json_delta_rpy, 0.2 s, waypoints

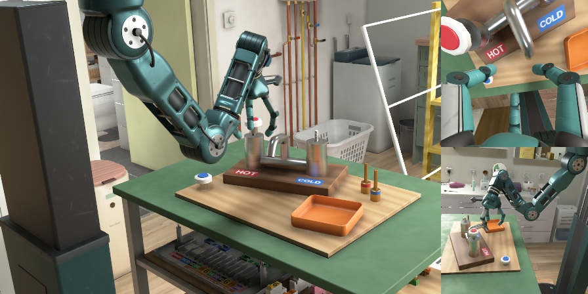R 502 68 191, -1 0 -100, -64 -77 0, 72, tips 0 -44 152, 39 22 152, -38 22 152. Base. Camera -512 -925 631, 63 70 -32, 73 -68 -6

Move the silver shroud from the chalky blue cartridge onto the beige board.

{"arm": {"position": {"x": 79.1, "y": -63.0, "z": 14.3}, "rotation": {"roll": -0.2, "pitch": -0.5, "yaw": -3.8}, "thumb": {"thumb_x": 0.0, "thumb_y": -0.1, "thumb_z": 0.0}, "index": {"index_x": 0.2, "index_y": 0.3, "index_z": 0.0}, "middle": {"middle_x": -0.9, "middle_y": 0.8, "middle_z": 0.0}}}
